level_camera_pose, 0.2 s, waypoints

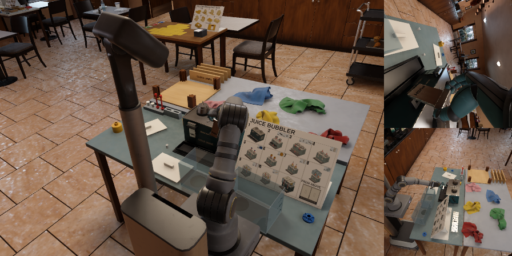R 71 756 1179, 21 86 46, -78 -13 61, 46, tips 13 9 105, 17 68 105, 3 68 105. Base. Camera 1005, -4 55 83, 100 7 0
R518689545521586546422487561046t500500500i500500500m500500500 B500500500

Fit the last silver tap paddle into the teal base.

R520689557522586547421487561032t503532492i499480496m500488498
